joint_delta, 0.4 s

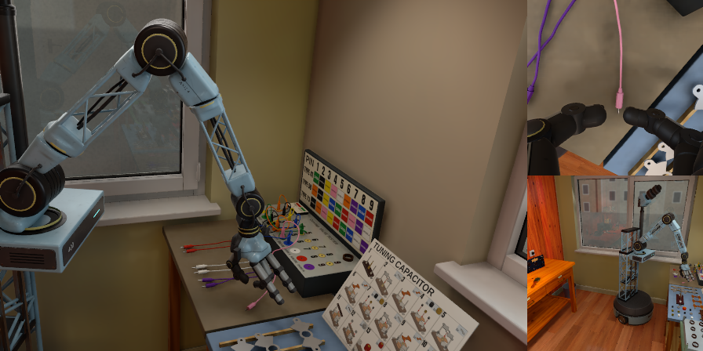R joints 1 37 8 119 -10 18 50, 652 65 835, 11 4 -99, 81 -58 6, 19, tips 0 -23 158, 30 125 157, 0 20 160, -30 122 159. Torso joints 501. Base. Camera 608 -1118 1631, 4 93 -35, 100 -2 8

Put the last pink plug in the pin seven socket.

R540523497520488458474501t500500500i500500500m500501500r500503497 B500500500
